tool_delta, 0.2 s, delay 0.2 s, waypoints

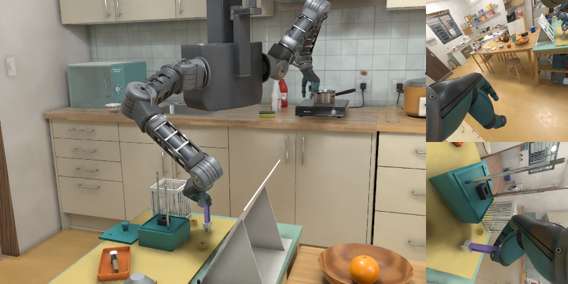R -43 528 1365, 41 70 58, -83 3 55, 1, tips 15 34 124, 16 55 125, 7 45 64, -10 42 56. L 470 313 2247, -15 98 -9, -47 0 88, 23, tips 15 -20 124, 15 -73 125, 7 -43 74, -10 -40 66. Base. Camera 644, -1 23 97, 100 3 0

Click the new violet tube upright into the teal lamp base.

R502498501498499502499t501508498i501493498m500500500r500501500 L500499501500502501501t500500500i500500499m500500500r499500500 B500500500
